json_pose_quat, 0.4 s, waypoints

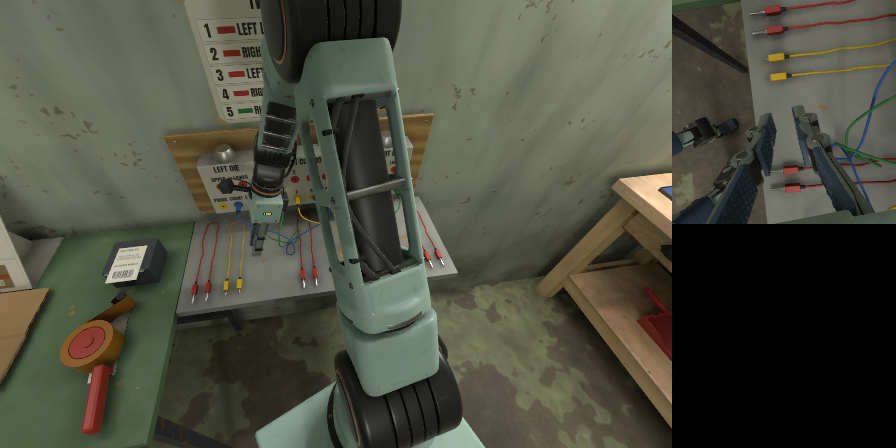R 490 38 159, 7 30 -95, 97 -22 1, 23. Camera -12 96 749, 58 -34 -74, -50 -87 0
{"arm": {"position": [0.490, 0.038, 0.159], "rotation": [0.094, -0.772, -0.616, -0.122], "gripper": 0.023}}

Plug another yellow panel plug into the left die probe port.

{"arm": {"position": [0.502, 0.075, 0.132], "rotation": [0.129, -0.523, -0.838, -0.086]}}
